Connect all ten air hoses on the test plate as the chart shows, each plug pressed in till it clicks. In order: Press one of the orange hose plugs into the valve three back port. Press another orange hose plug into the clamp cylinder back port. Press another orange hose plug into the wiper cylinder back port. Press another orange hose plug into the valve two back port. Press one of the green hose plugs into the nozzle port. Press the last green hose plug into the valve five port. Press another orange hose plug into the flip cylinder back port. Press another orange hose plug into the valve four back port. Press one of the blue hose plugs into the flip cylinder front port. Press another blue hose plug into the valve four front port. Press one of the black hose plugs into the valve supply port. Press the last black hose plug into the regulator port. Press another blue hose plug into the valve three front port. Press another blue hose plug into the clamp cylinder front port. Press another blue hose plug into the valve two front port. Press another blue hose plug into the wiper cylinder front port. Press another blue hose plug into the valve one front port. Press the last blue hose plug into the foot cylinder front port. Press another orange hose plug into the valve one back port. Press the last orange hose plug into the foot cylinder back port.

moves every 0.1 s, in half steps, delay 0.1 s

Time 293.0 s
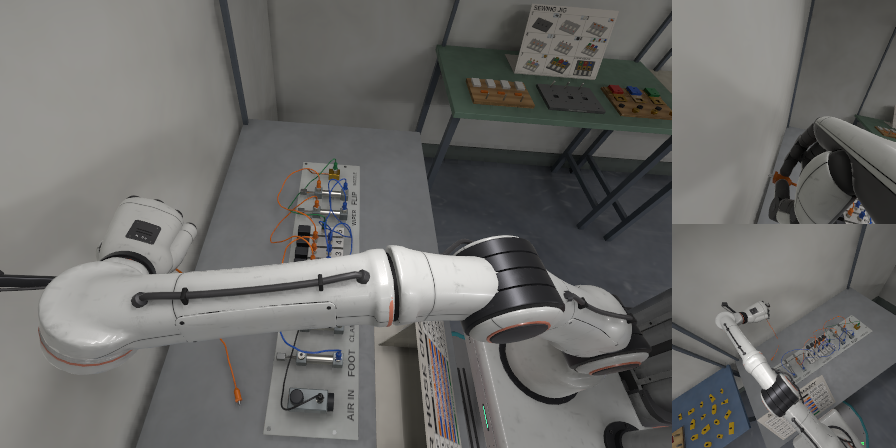C554 R422624335460588525516480597000t525550654i527577657m509564589r485561579l469559572e551584294

R555484606508504468500
R573506595507502458500
R587532572506500450500
R597556551504498444500
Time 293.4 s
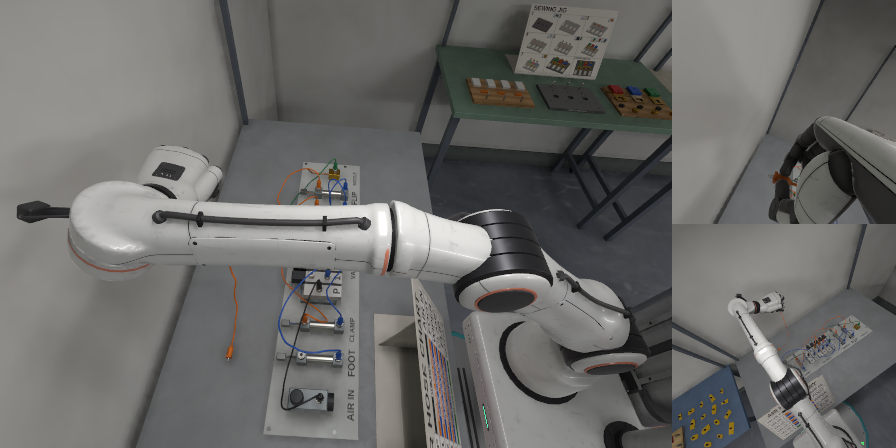C554 R439626356487595529509472596000t525550654i527577657m509564589r485561579l469559572e552582301

R596572531500496444500
R595580521498496444500
R593584517498498444500
R589590510496498446500
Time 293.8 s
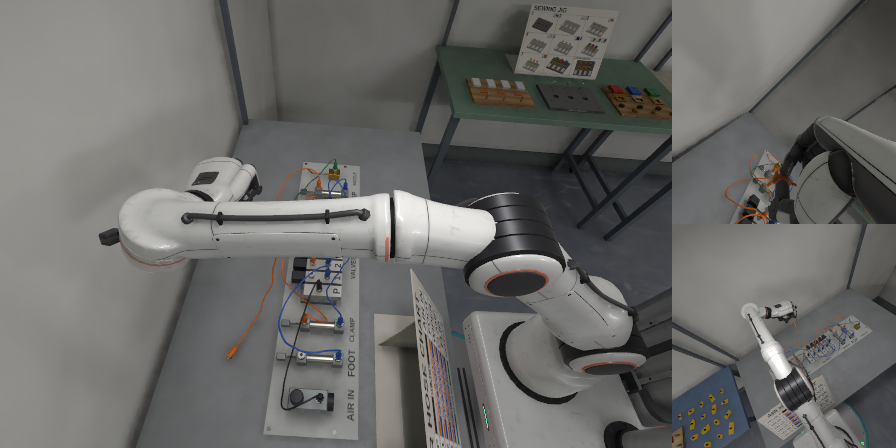C554 R461643362525593528495472596000t525550654i527577657m509564589r485561579l469559572e554580304

R588598506494498447500
R584600506494498449500
R578604503494498449500
R572606503491498451500
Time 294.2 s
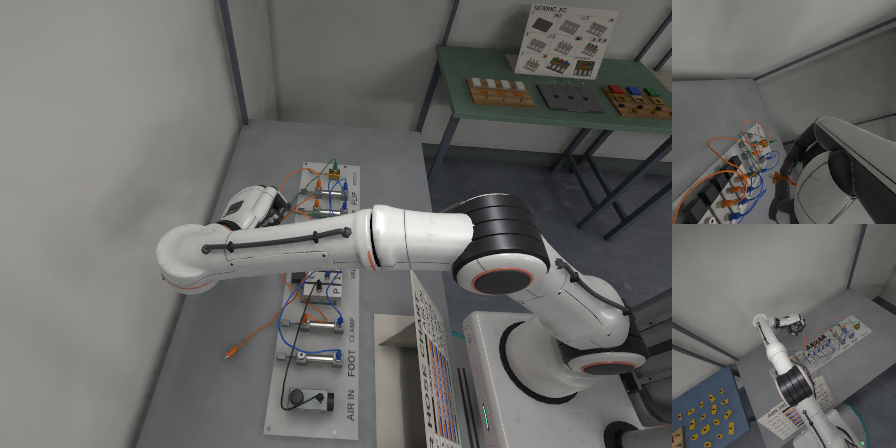C554 R481664363558578525483482597000t525550654i527577657m509564589r485561579l469559572e550584305

R564610502491500455500
R558612502493500459500t504513494i502488494
R548608501494500468500t503512494i501490494
R536596503494500475500t502507497i500494497
